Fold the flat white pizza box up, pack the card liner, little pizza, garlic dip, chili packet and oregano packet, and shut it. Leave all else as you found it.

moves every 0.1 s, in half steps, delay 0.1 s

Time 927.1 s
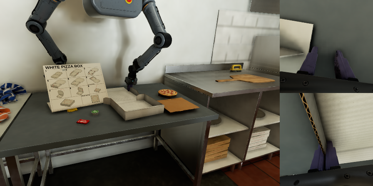C518 R477611612480592533412499452007e537503543 L346608545487592462442524578040e341484532

hold
hold
hold
hold
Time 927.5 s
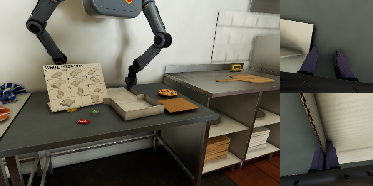C518 R477611612480592534412499452007e537503543 L346608545487592462442524578040e341484532

hold
hold
hold
hold
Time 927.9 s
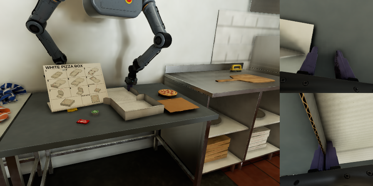C518 R477611612480592534412499452007e537503543 L346608545487592462442524578040e341484532

hold
hold
hold
hold
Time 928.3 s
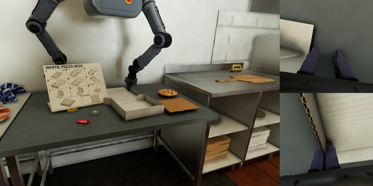C518 R477611612480592533412499452007e537503544 L346608545487592462442524578040e341484532

hold
hold
hold
hold
